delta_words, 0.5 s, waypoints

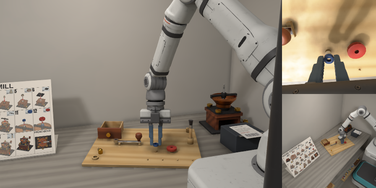R 42 437 944, -2 98 -20, 100 0 -8, 19. Base. Camera 488, -1 26 97, 100 3 0

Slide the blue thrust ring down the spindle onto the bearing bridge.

R right 100 up 90 away 78 ccw 1 close 5 B500500500
